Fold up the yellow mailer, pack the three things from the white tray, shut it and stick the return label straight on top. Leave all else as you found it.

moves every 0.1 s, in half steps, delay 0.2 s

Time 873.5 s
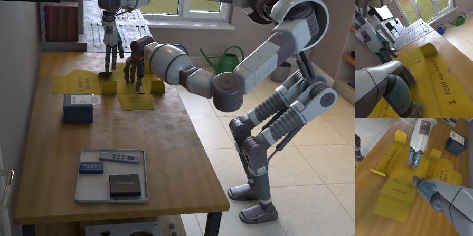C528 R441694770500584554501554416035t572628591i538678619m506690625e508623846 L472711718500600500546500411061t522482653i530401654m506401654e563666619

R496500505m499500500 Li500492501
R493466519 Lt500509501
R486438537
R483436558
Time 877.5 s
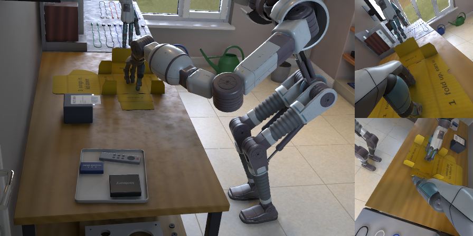C528 R456671810499584554501554416038t572628591i538678619m509695619e530615880 L472711718500600500547500411060t521482653i530401655m506401655e563666618

Rm498502497
Rm498500499
Rm498499501
Rm499498502
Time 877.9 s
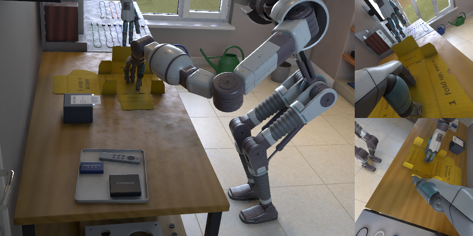C528 R456671809499584554501554416039t572628591i538678619m507697617e530614879 L472711718500600500547500411060t521482653i530402655m506401655e563666618

R495504496m499498501
Rm500498502
Rm500499500
Rm500498502
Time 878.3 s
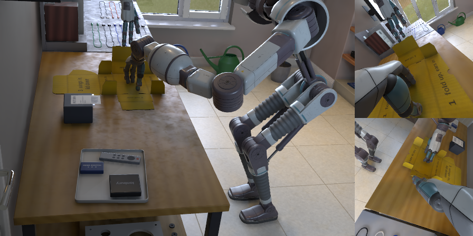C528 R456671809499584554501554416037t572628591i538678619m506692621e530614879 L472711718500600500547500411060t521482653i530402655m506401655e563666618

Rm500498502
Rm500498503
Rm501498503
Rm501497504
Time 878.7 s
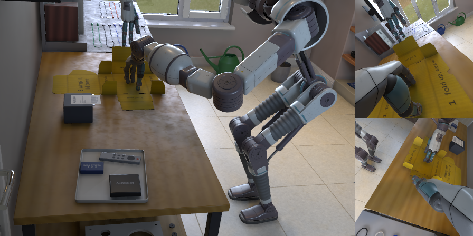C528 R456671809499584554501554416035t572628591i538678619m505689624e530614879 L472711718500600500547500411060t521482653i530402655m506401655e563666618

hold
Rm501499502
Rm501502499
Rm500503498
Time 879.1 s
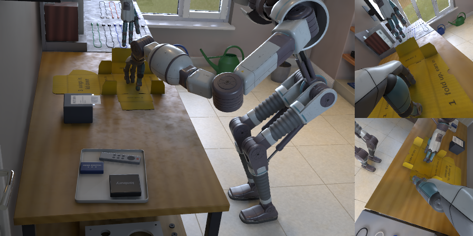C528 R456671809499584554501554416034t572628591i538678619m506686628e530614879 L472711718500600500547500411060t521482653i530402655m506401655e563666618

R492510516e506496507
R486522548e518500520
R482540566e521508523
R484562560
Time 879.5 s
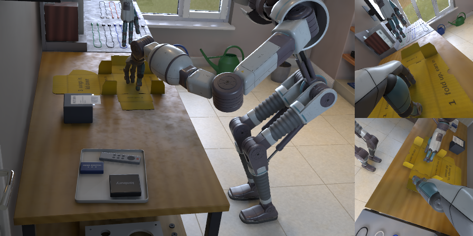C528 R455672813499584554501554416035t572628591i538678619m507690626e531614881 L472711718500600500546500411060t521482653i530401655m506401655e563666619

R487576540
R491582531
R492582522
R494584515e502522501
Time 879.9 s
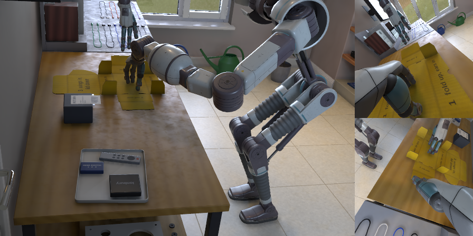C528 R453686823500584554501554416035t572628591i538678619m506690626e534619884 L472711718500600500546500411060t521482653i530402655m506401655e563665619

R496568499e499516497
R500538477e494508493
R503514469
Rm500501498
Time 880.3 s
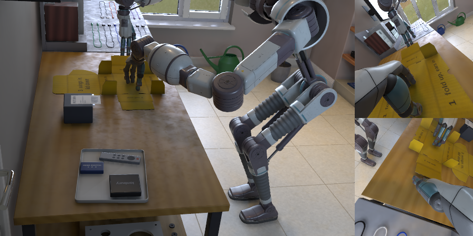C528 R453698823499584554501554416035t572628591i538678619m506689626e534623884 L472711718500600500546500411060t521482653i530402655m506401655e563665618

R498506495
Ri500500499
Ri500499500
R497490497
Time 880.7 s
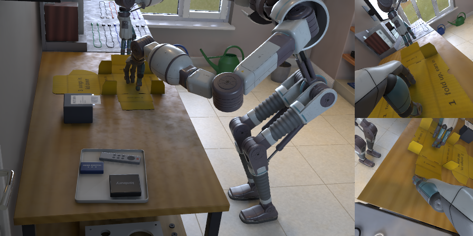C528 R454698821499584554500554416035t572628591i538678619m506690625e534623883 L472711718500600500547500411060t521482653i530402655m506401655e563666618

R498464495m500500501
R498444489i500501500
R500438483m500499501
R501442475i500500501m500499501
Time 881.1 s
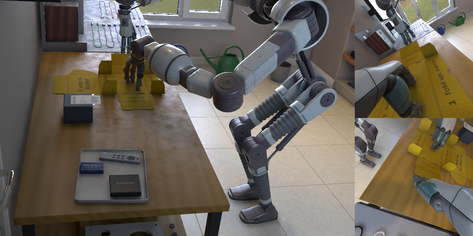C528 R454692820499584554501554416035t572628591i538677619m506691625e534621883 L472711718500600500546500411060t521482653i530402655m506401655e563666618

R501446468i499500500e489476489
R502452460i500501498
R505454453
R506454443i500501498
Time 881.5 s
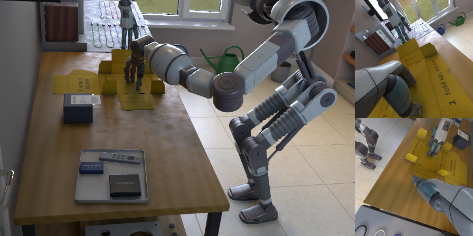C528 R455680814499584554501554416035t572628591i537677620m506690626e532617881 L472711718500600500546500411060t521482653i530402655m506401655e563666618

R511450431i500501499
R512450415e469476463
R515460407e465480457
R515478401e462488452
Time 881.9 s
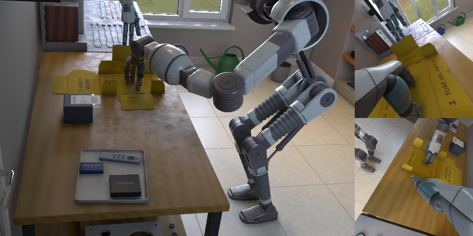C528 R458669800499584554501554416035t572628591i537677620m506690626e526613876 L472711718500600500546500411060t521482653i530402655m506401655e563665619

R518498400e463496450
R506504443
R490506520m500501498
R478512583i500500501m500501498
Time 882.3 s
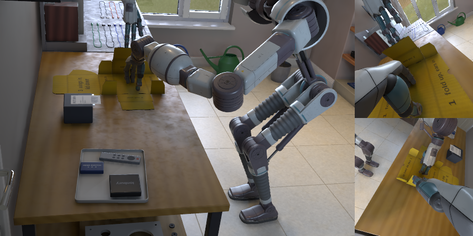C528 R462666782499584555501555416035t572628591i537678619m506689627e519611866 L472711718500600500546500411060t521482653i530401655m506401655e564665619

R473522607
R474534604e541512551
R475536597e540506547
R475532597m500500501e538506542
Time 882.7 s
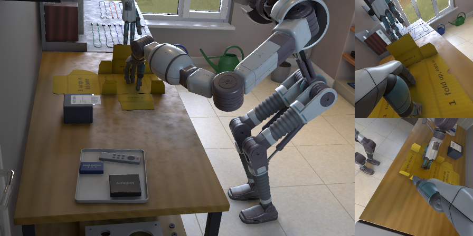C528 R458669801499584554501554416035t572628591i537678620m506690625e527614876 L472711718500600500546500411061t521483653i530402655m506401655e564665619

R474528599e534508536
R479524580e524508526
R487514540
R493504508
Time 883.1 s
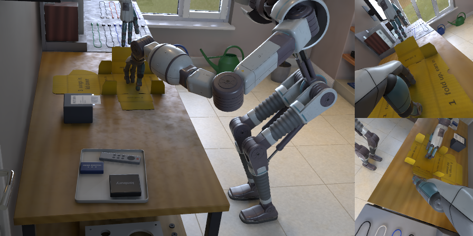C528 R454675820500584554501554416035t572628591i537678620m506690626e534615883 L472711718500600500546500411060t521482653i530402655m506401655e563665619

hold
hold
Rt504498501i500498502m500499500
Rt523477515i498488513m500492508
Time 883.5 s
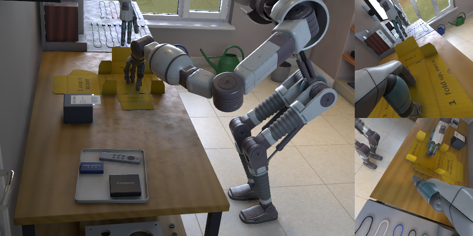C528 R454675822499584554501554416035t572628591i537678620m506690626e534615884 L472711718500600500546500411060t521482653i530402655m506401655e563665619

Rt526442537i495472524m500473520
Rt501407555i494462527m500456524
Rt448389550i495464522m500453520
Rt427411528
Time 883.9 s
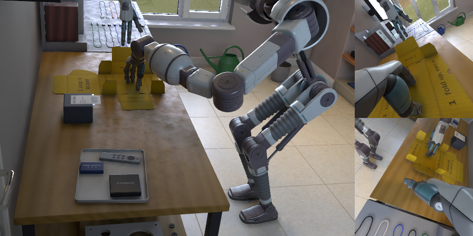C528 R454675822499584554501554416059t597578625i533652642m506664645e534615884 L472711718500600500546500411060t521482653i530402655m506401655e563665619

Rt446450508m500483504
Rt476475496
Rt489490497m500497500
Rt492494498
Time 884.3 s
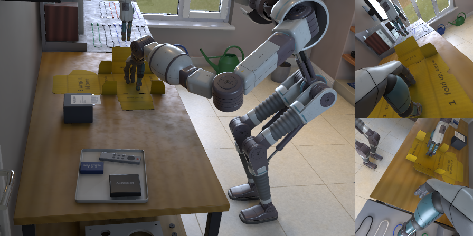C528 R454675822499584554501554416118t529492654i530630653m506631655e534615884 L472711718500600500546500411060t521482653i530402655m506401655e563665619

hold
hold
R515506488495498502500t499501500i499497501m500499500
R533506480488498504500t500505501i499493502m500498500
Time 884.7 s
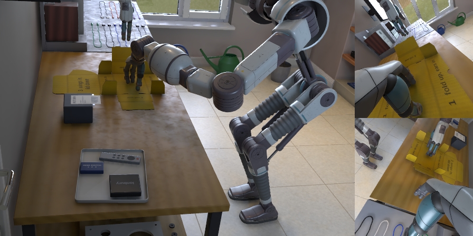C528 R454675822499584554501554416119t522486652i530630653m506631655e534615884 L472711718500600500546500411060t521482653i530402655m506401655e563665619

R543506477485496507500t500501500i500495501
R543506477485496507500t500503501i500496500m500495500
R543508476485496507500t500504501i500498500
R543508476485496507500t500507501i500497500m500495500
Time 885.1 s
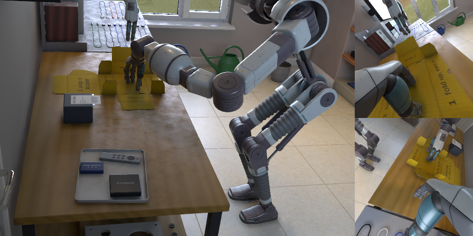C528 R462675817494588547501547412117t522489652i530624655m506628655e541617890 L472711718500600500546500411060t521482653i530402655m506401655e563665619

R543508476485496507500t500506500i500497500m500495500
R543508477485496507500t500505500i500496500m500495500
R541506477485496507500t499504500i500496500m499495500
R543508477485496507500t499504500i500496500m499495500
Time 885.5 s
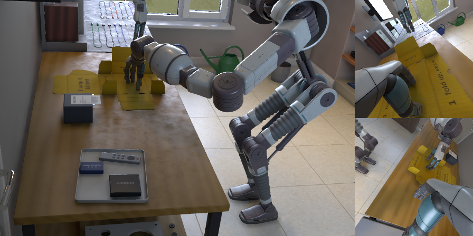C528 R471676812487592537501537407104t522496653i530620655m506622655e549618896 L472711718500600500546500411060t521482653i530402655m506401655e563665619

R541508475485494505500t500504500i500496500m500495500
R539508474485494505500t500505500i500496500m500495500
R534508472486496508500t500504500i500496500m500495500e535494521
R528510470486496508500i500498500m500499500
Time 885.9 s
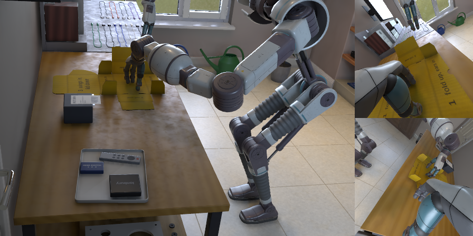C528 R480677806481594527502528404093t521501653i530615655m506616655e557619901 L472711718500600500546500411060t521482653i530402655m506401655e563665619

R521508465485496505500t500507500i500496500m500498500
R517510461485496505500t500502500i500498500m500497500
R511510459486496508500t500504500i500496500m500495500
R507510458486496508500t500504500i500496500m500495500
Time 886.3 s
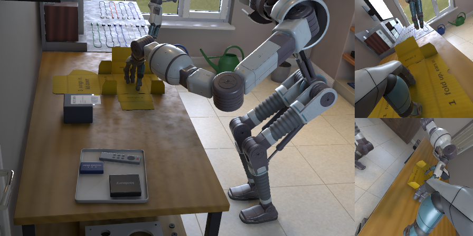C528 R486678799475595517504519402084t521507653i530611655m506613655e561618904 L472711718500600500546500411060t521482653i530402655m506401655e564665619

R506510455487496506500i500496500m500495500
R506510455487496506500t500504500i500496500m500495500
R508510456486496508500t500504500i500495500m500495500
R508510456485496507500t500504500m500495500
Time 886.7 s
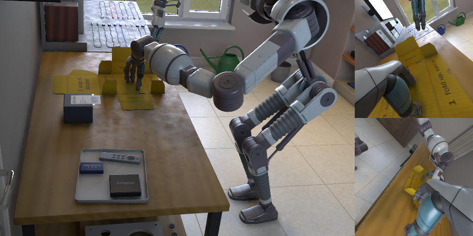C528 R488680790470595508505510401075t521510653i530606655m506606655e561620904 L472711718500600500546500411060t521482653i530402655m506401655e564665619

R508510456485496507500t500504500i500495500m500495500
R508510456487494506500t500504500i500495500m500495500
R508510456487494506500t500504500i500495500m500495500
R506510455486496508500t500504500i500495500m500495500e491502495
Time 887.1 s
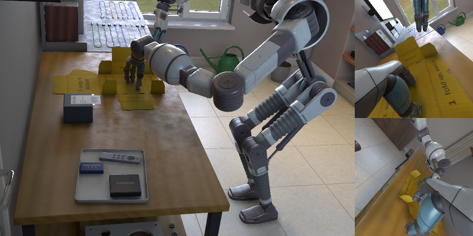C528 R490681780465593498508501400065t521515653i529600655m506600655e560621903 L472711718500600500546500411060t521482653i530402655m506401655e564665619

R506510455486496508500t500504500i500495500m500495500
R508510456486496508500t500504500i500495500m500495500
R506512460487496506500t500504500i500495500m500495500
R506514462487496506500t500504500i500495500m500495500
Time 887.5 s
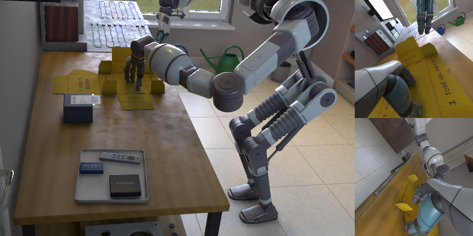C528 R492682771460591488511492401054t521520653i529594655m506594655e558622902 L472711718500600500546500411060t521482653i530402655m506401655e563666619

R502518465490496505500t500504500i500495500m500496500
R500524470492498505500t500504500i500495500m500496500
R497532480494498504500t500504500m500496500
R494534487t500504500
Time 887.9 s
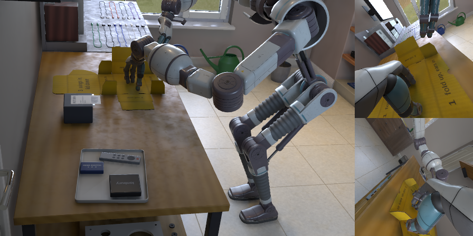C528 R493685764456588481514486402044t521524653i529588655m506589655e556625900 L472711718500600500547500411060t521482653i530402655m506401655e563666619

R493526495t500505500
R494512498t500503500i500497500m500499500
Rt500507499i500495499m500497499
Rt500501500i500499500m500499500
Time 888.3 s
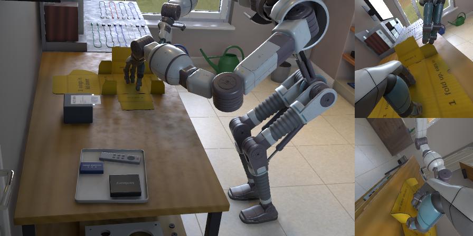C528 R493689762455587480514484402036t521529653i529586655m506586655e555627900 L472711718500600500546500411060t521482653i530402655m506401655e563666619

Ri501502500m500501500
hold
R494512498t500501500i501500500m499500500
R493528497t500504499i500496499m500498499
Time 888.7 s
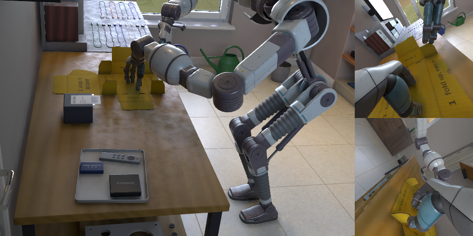C528 R493689762455587480514484402034t521530653i530585655m506586654e555627900 L472711718500600500546500411060t521482653i530402655m506401655e563666619

R488542498t500502500i500499500m500499500
R486546497t500504500i500497500m500496500
R488540498i500497501e491506495
R494526498t500504500i500496500m500495500
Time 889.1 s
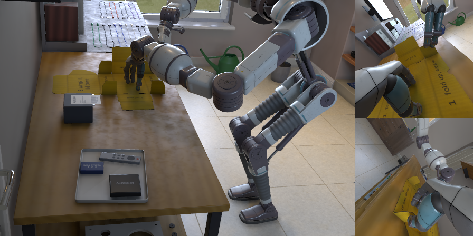C528 R491696762456587480514484402030t521533653i530584654m506584654e553630898 L472711718500600500546500411060t521482653i530402655m506401655e563666619

R496514500t500504500i500495500m500495500
R497512501t500504500i500495500m500495500
R496512500t500504500m500496500
R496508499m500499500
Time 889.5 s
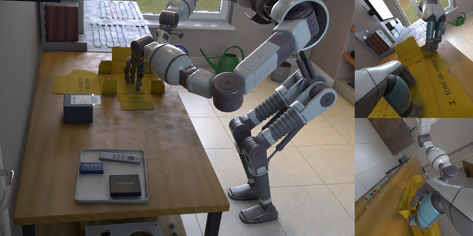C528 R491699762456587480514484402019t522538653i530578655m506578654e553630898 L472711718500600500546500411060t521482653i530402655m506401655e563666619

Rt499500500m500499500
Rt500501500i500498500
Rt500505499i500495499m500498500
Rt500503500i500497500m500497500
Rt500504500i500495500m500495500
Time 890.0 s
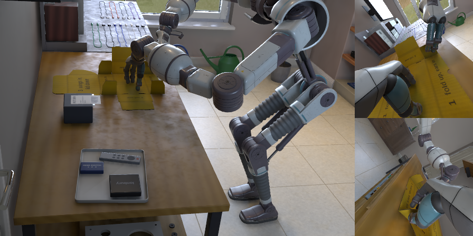C528 R491700761455587480514484402015t521540653i530575655m506576654e553630898 L472711718500600500546500411060t521482653i530402655m506401655e563666619

Ri500496500m500495500
Rt500504500i500495500m500495500
Rt500504500i500495500m500495500
Rt500504500i500495500m500495500
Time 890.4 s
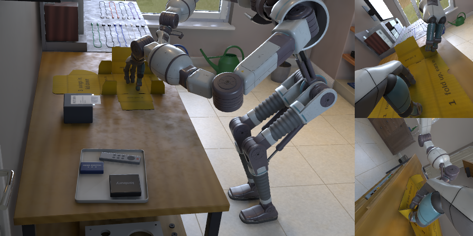C528 R491700761456587480514484402005t522544653i530569655m506571654e553630898 L472711718500600500546500411060t521482653i530402655m506401655e563666619

Rt500501499i500499499m500499499
Rt500506498i499497498m500499499
Rt501511496i499495497m501498498
Rt501513496i499494498m501496498
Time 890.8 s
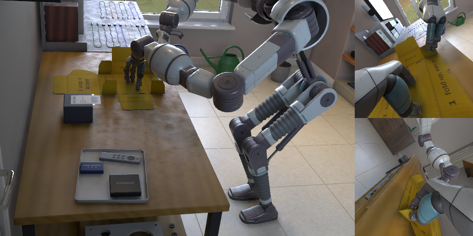C528 R491700761455587480514484402001t522545653i530566654m505568655e553630898 L472711718500600500546500411060t521482653i530402655m506401655e563666619

Ri500494498
hold
hold
R489498496501500492500
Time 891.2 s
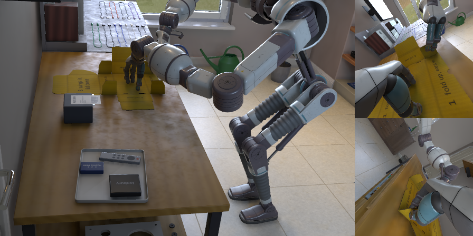C528 R491700761456587480514484402000t522547653i530565654m506568654e553630898 L472711718500600500546500411060t521482653i530402655m506401655e563666619

R476488491503500480500
R464480489507500470500
R455480488507500469500
R451482488508500467500
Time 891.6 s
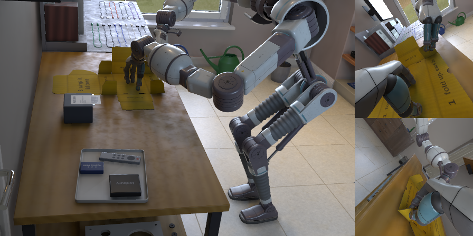C528 R489698761466592482513485402000t522547653i530565654m506569654e548629895 L472711718500600500547500411060t521482653i530402655m506401655e563666619

R448486489508500467500
R447492487508502467500e445498452
R445498486508502467500e443496447
R445504488508500467500
